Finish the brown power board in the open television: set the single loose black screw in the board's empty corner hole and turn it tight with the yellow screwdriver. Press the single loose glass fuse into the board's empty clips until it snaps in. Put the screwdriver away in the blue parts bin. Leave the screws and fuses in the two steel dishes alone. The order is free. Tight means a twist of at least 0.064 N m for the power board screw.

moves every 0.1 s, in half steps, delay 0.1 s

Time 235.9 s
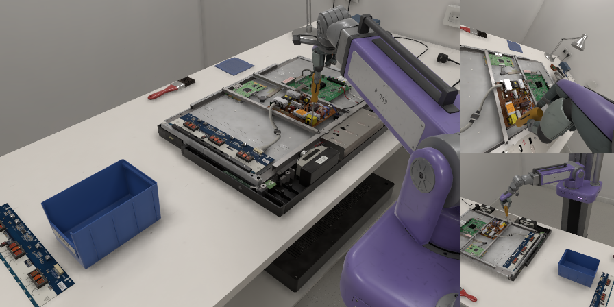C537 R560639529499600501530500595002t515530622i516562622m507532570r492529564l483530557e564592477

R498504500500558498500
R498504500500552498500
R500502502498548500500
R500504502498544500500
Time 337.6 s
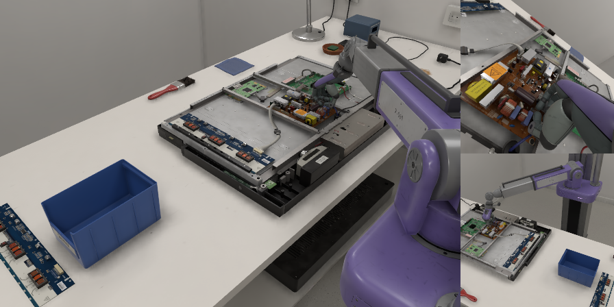C537 R576684560505598479431519570000t518538602i519559604m506537587r491531578l482532570e595626529

R502496498500510510500i500500499
R502498500501512512500
R502500500502512512500t500498500
R502500498502512512500
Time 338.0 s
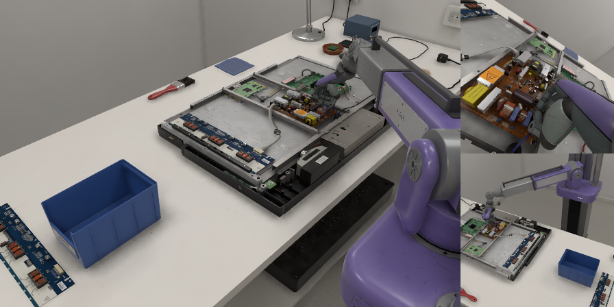C537 R576684560497598479435514575000t518538601i519559604m506537587r491531578l482532570e597627527

R502500498501512512500
R502500498502510512500
R502498498501506506500
R502498498
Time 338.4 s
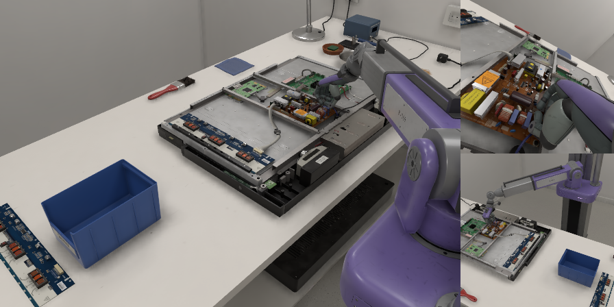C537 R576683560488597480440509580000t517539600i519559604m506537587r491531578l482532570e600629525

Rt500497501
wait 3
Rt501497502
hold
Rt501496502
hold
hold
R501490496t500496501
R501478496502500500500
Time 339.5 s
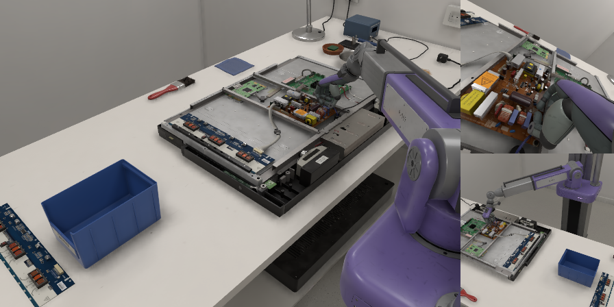C537 R576683560489597480440509579000t517537601i519559604m506537587r491531578l482532570e600628526

R499468496506496499500t500496501
R496464499511490496500t500499501
R492464500516486490500t500503502
R492466500518484488500
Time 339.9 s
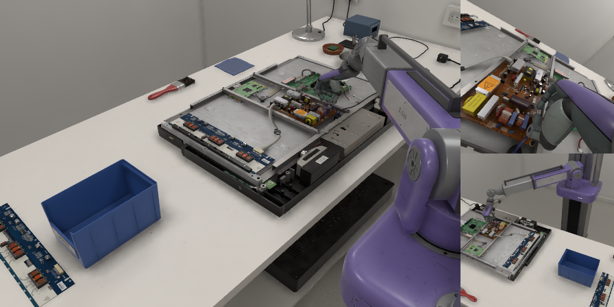C537 R575676561493599487435506576000t517534602i519559604m506537587r491531578l482532570e598622523

R494474499516484490500t500504501
R496482499513488493500
R498488498507494496500
hold
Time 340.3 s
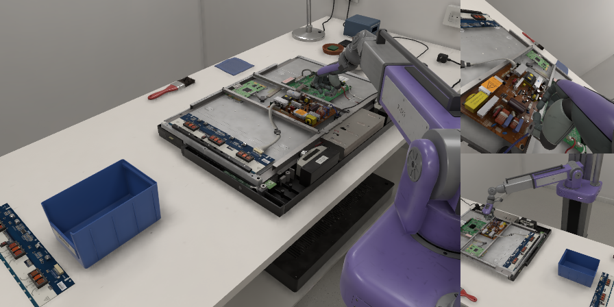C537 R575672561499600496430503571000t518538603i519559604m506537587r491531578l482532570e596619521

Rt500500501
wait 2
Rt500496504i499504506
Rt500486512i497518515
Rt501467518i495535516
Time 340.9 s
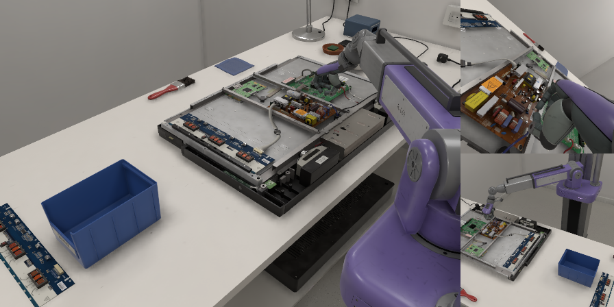C537 R575672561500600496429503571007t518530612i517568614m506537587r491531578l482532570e596619521

Rt499461514i497536509
Rt500467507i500528501
Rt499484501
Rt499491499
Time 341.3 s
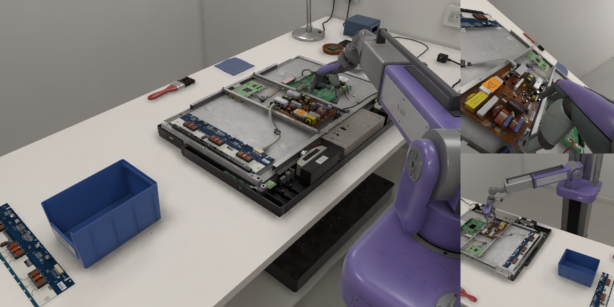C537 R575672561499600496429503571060t517495623i515602619m506537587r491531578l482532570e596619521

Rt498495499
Rt498499499i500499500
Rt499504500i500496501
Rt499508500i499493502
Rt499510500i499491502
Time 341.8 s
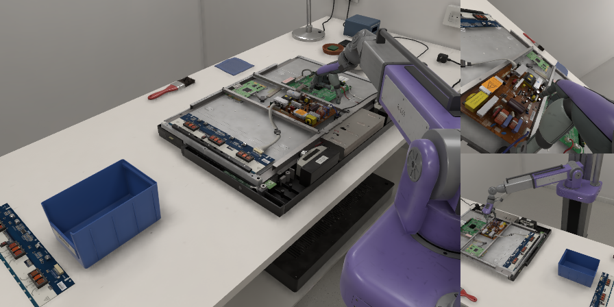C537 R575672561499600496429503571060t515494622i516601619m506537587r491531578l482532570e596619521

Rt500511500
Rt500512500i500493502
Rt500511500
Rt500509500i500494501
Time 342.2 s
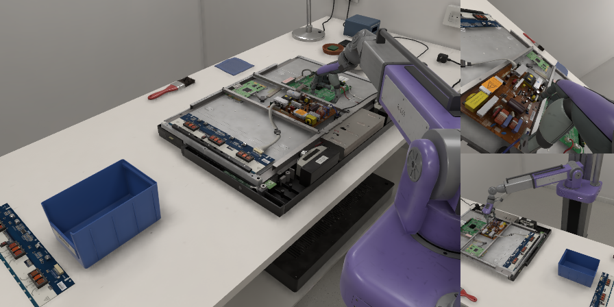C537 R575672561499600496429503571042t515507622i515592622m506537587r491531578l482532570e596619521

Rt500506500i500492501
Rt500505500i500490501
Rt500504500i500489501
Rt500504500i500489500
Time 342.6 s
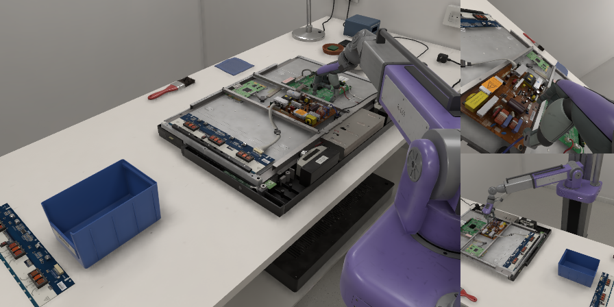C537 R575672561499600496429503571030t515515622i515582623m506537587r491531578l482532570e596619521

Rt500504500i500490500
Rt500505500i500494500
Rt500506500i500494500
Rt500506500i500493500
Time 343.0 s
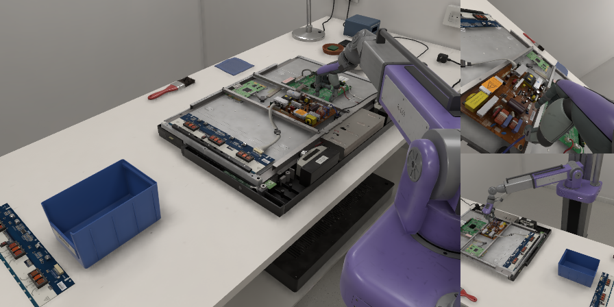C537 R575672561499600496429503571019t515520622i515571623m506537587r491531578l482532570e596619521

Rt500508500i501492499
Rt500509500
Rt500511500i501496500
Rt500507500i500499500
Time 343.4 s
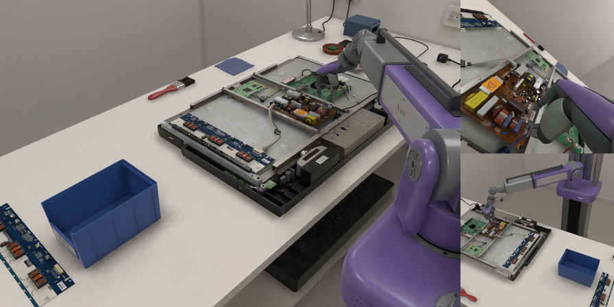C537 R575672561499600496429503571006t515529622i516563622m506537587r491531578l482532570e596619521

Rt500505500i500496500
Rt500503500i500499500
Rt500500499
Rt501506498i501495499m500499498r500499498l501500499
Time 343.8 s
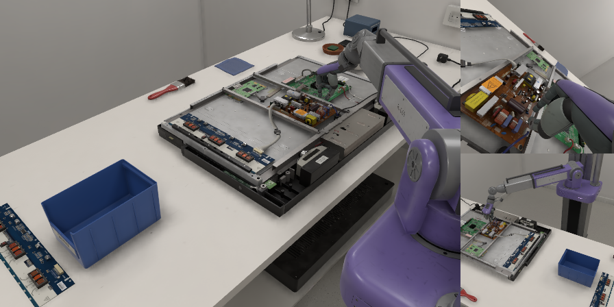C537 R575672561499600496429503571000t515536622i516561622m506537587r491531578l482532570e596619521

Rt500501500i500498500m500499500r500499500l501500501
Rt500502499i500497499r500500499l501500500
Rt499499501i499501500m500500501r500500501l500501501
Ri500501500
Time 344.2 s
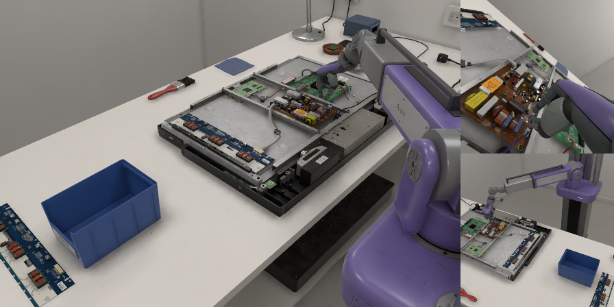C537 R575672561499600496429503571000t516538621i516558621m506536587r491531578l482532570e596619521

hold
hold
Rr500500499
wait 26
R500504498502502500500t500502499i499507501
R502512498503506497500t500502500i499505501
R501520496503510497500
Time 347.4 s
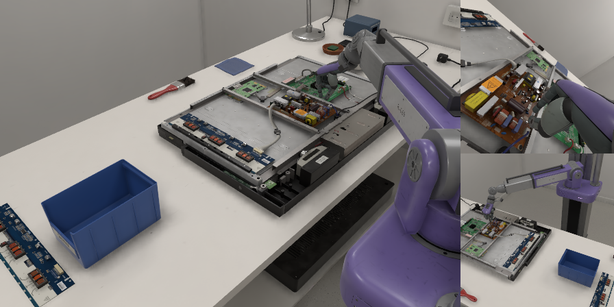C537 R575673561500600497430502571000t515537622i516562622m506536587r491531578l482533570e596620520

R501526496503512497500i500501500
R501524496i500499500
R503516497502502500500
R502506500i500501500
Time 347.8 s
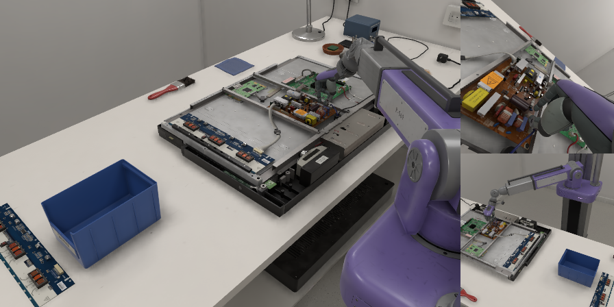C537 R575678560501600498435502576000t515538622i516564622m506536587r491531578l482533570e595624518

Ri500498500
R500500498i500498500
Ri500499500
Ri500499500
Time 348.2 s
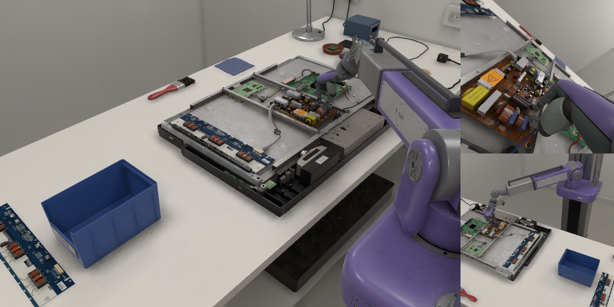C537 R575679560501600499435502576000t515538622i516562622m506536587r491531578l482533570e595624517

Ri501496499
hold
hold
Ri499504501
Ri499506501
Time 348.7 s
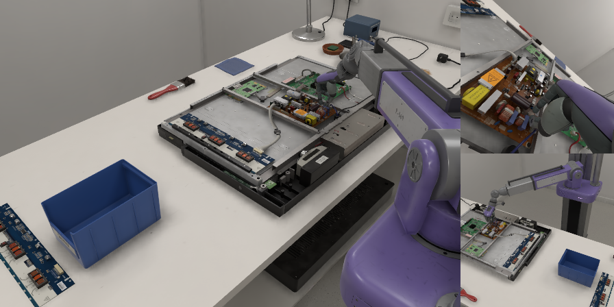C537 R575679560501600499435502576000t515538623i517559621m506536587r491531578l482533570e595624517

R502500498500502500500i499505501
R502502498i500499500
Ri499500500
Ri500498500
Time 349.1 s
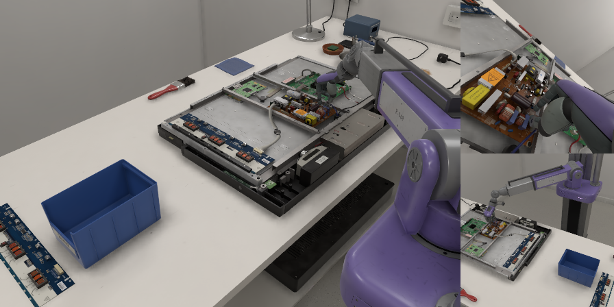C537 R575679560501600499435502576000t515538622i516563622m506536587r491531578l482533570e595625517

Rt500504499m500500499
Rt501508497i501493499m500499496r500499497l501499498
Rt501506498i501496499m500498496r500499496l501499496
Rm500498496r500499496
Ri501496499m500498496r500499496l501499496
Ri501495499m500498496r500499496l501500497
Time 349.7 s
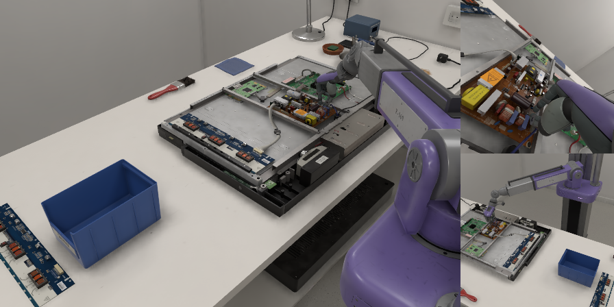C537 R575679560501600499435502576000t516541621i516561622m506536584r492530574l482531566e595625517

Rt500504498m500498496r500499496l501500496
Rt500505498i500495499m500498496r500499496l501500497
Rt499496501i499501500m500501503r500501503l500501504
Ri500501500m500501505r500501505
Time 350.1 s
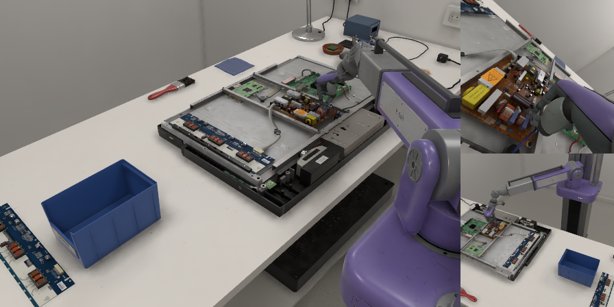C537 R575679560501600499435502576000t516542621i517556621m506535582r492529571l483531563e595625517

R500500500t499497501
Rt500498501m500501502r500501503
Rm500501501l500501502
Rt500501500r499501502l500500502
Rm500500501l500500503
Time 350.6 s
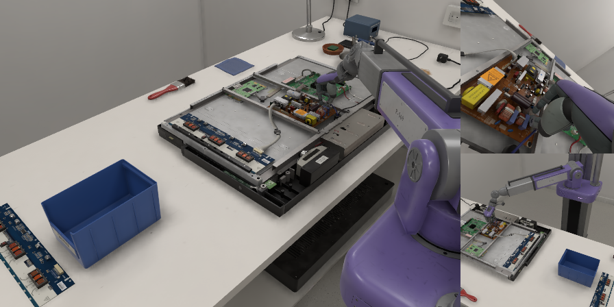C537 R575680560501600499435502576000t515538622i517557621m506536587r491531579l482532570e595625517

Rl500500502
hold
Rr500500499l500500501
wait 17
R500500498
R500502498
R500502498
R500502500
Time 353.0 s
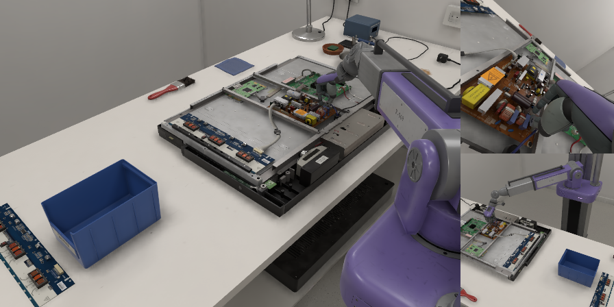C537 R575680560501600499435502576000t515538622i517557621m506536587r491531579l482532570e595625517

R500504500
R500504498
R500502498
R500502498
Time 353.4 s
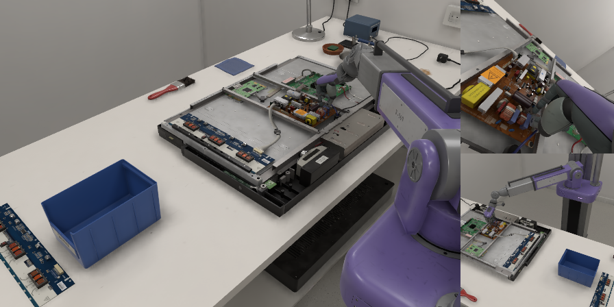C537 R575681560501600499435502576000t515539622i517557621m506536587r491531579l482532570e595626517

hold
R500498500
hold
Ri500498500
hold
Ri500501500
hold
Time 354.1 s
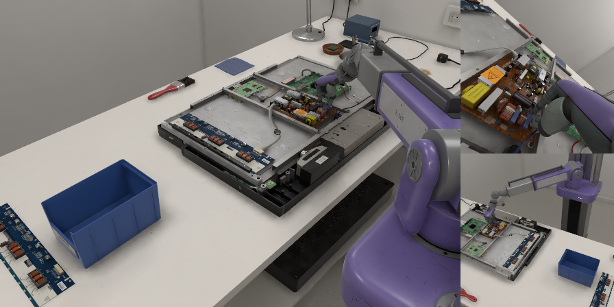C537 R575681560501600499435502576000t515538622i517555621m506536587r491531579l482532570e595626517

Rt500500499
R500500498498500498500
R498500500495500495500
R498498500494500493500
R498498500495500495500i499501500
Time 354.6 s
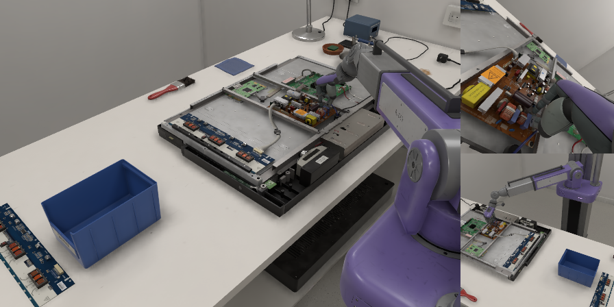C537 R575681560503600496435505576000t515538621i517556621m506536587r491531579l482532570e594625519

R498500500493500495500t500501500i499502500
R498500500492500493500
R498500500492500493500t500501501
R498500500495500495500i500500501
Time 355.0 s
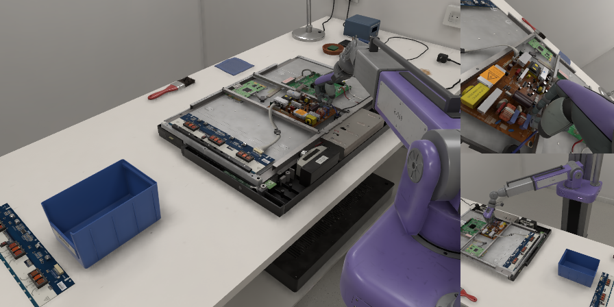C537 R575681560508599491436512576000t515538621i517556621m506536587r491531579l482532570e592624522

R498498500497500497500
hold
Rt500505499i499502501m500500499
Rm500499497r500499496l501500498
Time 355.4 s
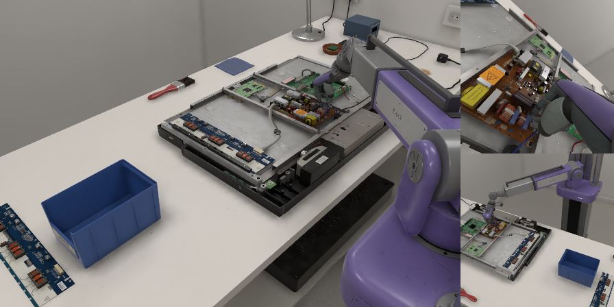C537 R575681561510599489436515575000t515538623i517555621m506537587r491531579l482532570e591624522

Rt501505498i500501500m500498496
Rt501505498m500498496r501499496l501499497
Rt501506498i500499500m500498496r501499496l501499497
Rm500498496r500499496l501499496
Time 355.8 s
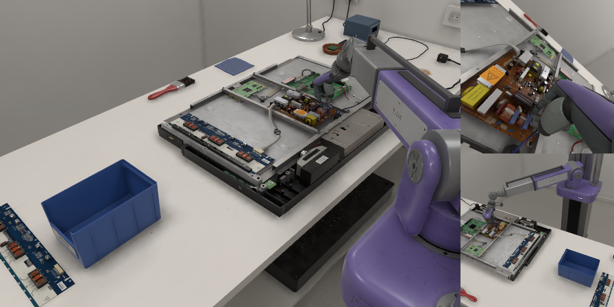C537 R575681561510599489436514575000t515539622i517555621m506536584r492530576l482531567e591624522

Rt500506498i500498500m501498496r500499496
Rt500507497i500498499m501498496r500499496l501500497
Rt501508497i501497499m501499496r500499496l501500497
Rm500499496r500499496l501500497
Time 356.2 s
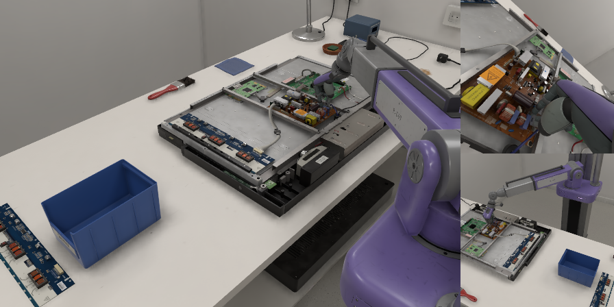C537 R575681560510599489436514575000t515540622i517554621m507535582r492529571l483531563e591624522

Rt501509497i501496499m500499496r500499496l501500497
Rt500508497i500497499m500499496r500500497
R500496500m500499496
R500494500500500502500m500499496r500501498l500500501
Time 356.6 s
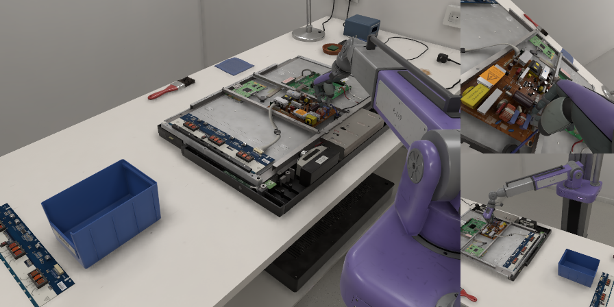C537 R575681561510599489436514575000t516542621i517553620m507534578r492529568l483531559e591624522

R502492498505500505500t500507498
R505492495508498507500m500499497
R505492495510498508500t501506498i501497499m500499497r499500498
R503492497510500508500t500499501i500503501m500502511r499502511l499502511
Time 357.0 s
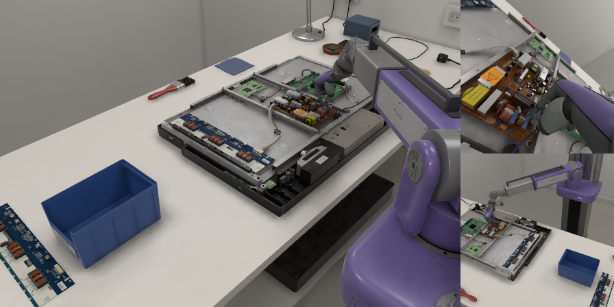C537 R576680560506600493435509575000t515543621i517554620m506534576r492529567l483531560e594624520

Rt500501501i500501501m500502511
R502498498
R500498498t499500500i499501500m500501503l500501502
Rt498495499i499502500m500501503l501500501
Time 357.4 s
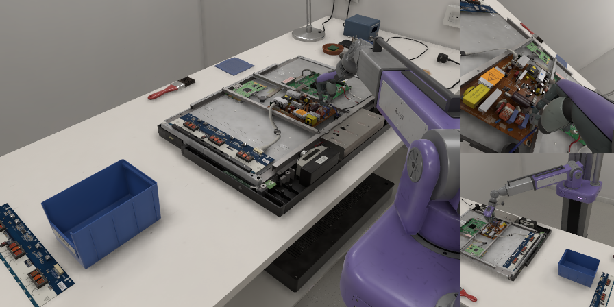C537 R576679560503600496435505576000t516541623i517556621m506535583r491531578l482532570e594624518

hold
Rt499495499
Rt500498500i500501500m500501502
Rt500501500m500500502
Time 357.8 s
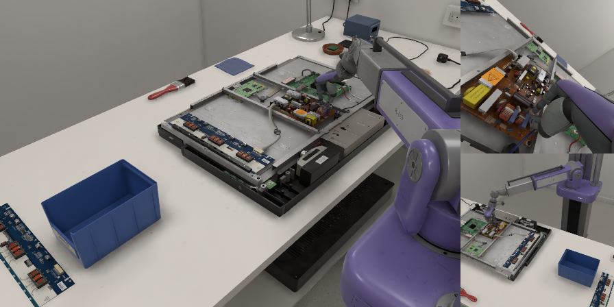C537 R576679560503600496435505576000t515537622i516558621m506536586r491531578l482532570e594624518

Rt500501500
Rm500500501
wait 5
Rt500501500i500499500
Rt500503499i500496499m500500499r500500499
Rt501508498i501492498m500499496r500499496l501500497
Rt501500500i500499500m500500501r500500499l500500501
Rt500500501i500502501m500500501
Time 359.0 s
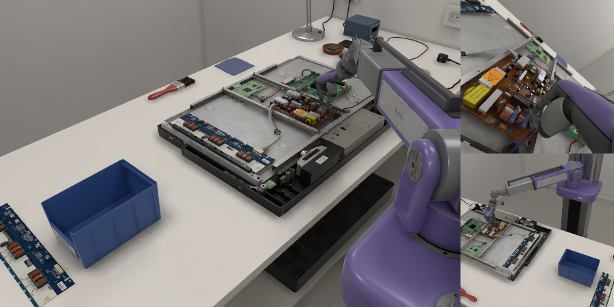C537 R576679560503600496435505576000t515540621i517553620m506536585r491531577l482532569e594624518

hold
Rl500501501
hold
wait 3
R500500500502500502500
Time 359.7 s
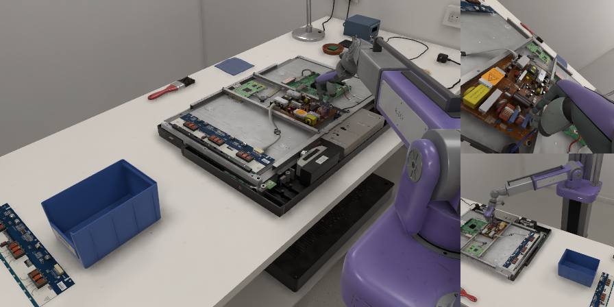C537 R576679560503600496435505576000t515538622i517556621m506536587r491531578l482532570e594624518

R500502500505502503500
R500504500505504505500
R498504498505502505500
hold
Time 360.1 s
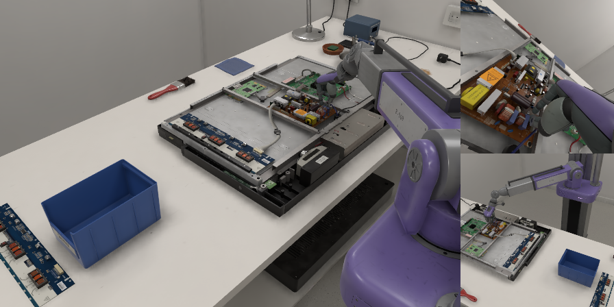C537 R575680561500600500436500577000t515538622i517556621m506536587r491531578l482532570e595626517

hold
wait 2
R500500498
R500502498
R500502498t500501499
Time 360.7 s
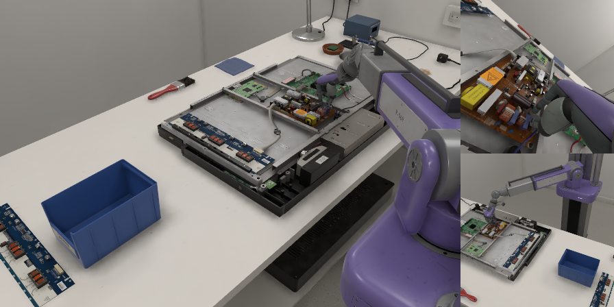C537 R575680560500600500436500577000t515538622i517556621m506537587r491531578l482532570e595626517

R500502500
R500502500
R500502498
R500502498500502500500
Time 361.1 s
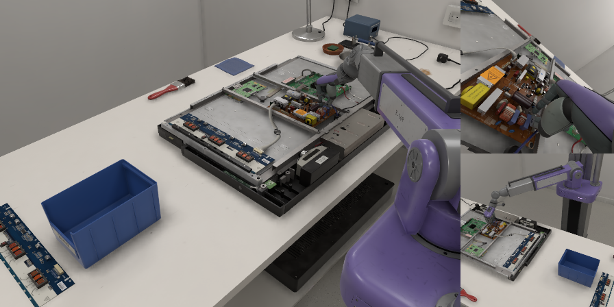C537 R575681560500600500436500577000t515539621i517556621m506536587r491531578l482532570e595627517

R500502498t500501500
R500504500
R500506500
R500498500
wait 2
